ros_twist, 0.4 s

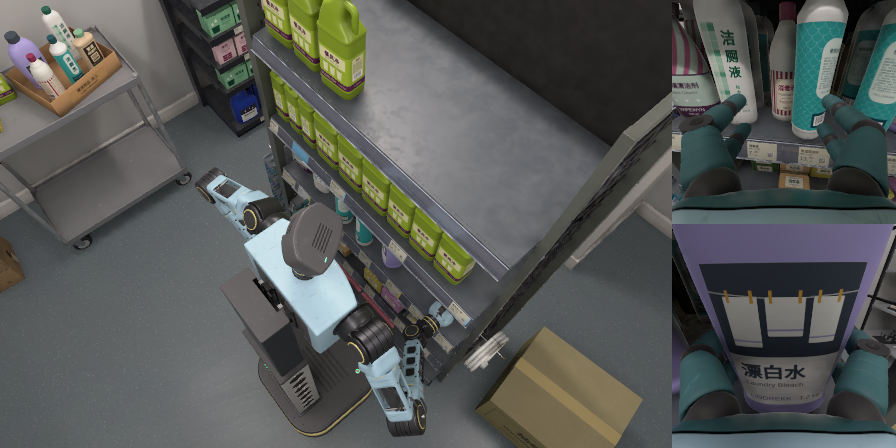R 482 -249 71, 100 2 0, 2 -100 0, 102, tips 18 -59 131, 19 60 131, -19 57 132, -19 -56 132. L 286 304 103, 99 13 -1, 13 -99 0, 78, tips 19 47 131, 19 -47 132, -19 -47 131, -19 48 131. Base. Camera -173 -464 1655, 28 39 -88, 78 -63 -3

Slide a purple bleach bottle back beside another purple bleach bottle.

right_twist: {linear: {x: 0.155, y: -0.033, z: 0.000}, angular: {x: 0.01, y: -0.01, z: -0.01}}
right_gripper: {position: 0.087}
right_thumb: {thumb_x: 0.000, thumb_y: 0.000, thumb_z: 0.000}
right_index: {index_x: 0.000, index_y: 0.000, index_z: 0.000}
right_middle: {middle_x: 0.000, middle_y: 0.000, middle_z: 0.000}
right_ring: {ring_x: 0.000, ring_y: 0.004, ring_z: 0.001}
left_twist: {linear: {x: 0.000, y: 0.000, z: 0.000}, angular: {x: 0.00, y: 0.00, z: 0.00}}
left_gripper: {position: 0.079}
left_thumb: {thumb_x: 0.000, thumb_y: 0.000, thumb_z: 0.000}
left_index: {index_x: 0.000, index_y: 0.000, index_z: 0.000}
left_middle: {middle_x: 0.000, middle_y: 0.000, middle_z: 0.000}
left_ring: {ring_x: 0.000, ring_y: 0.000, ring_z: 0.000}
cmd_vel: {linear: {x: 0.000, y: 0.000}, angular: {z: 0.000}}
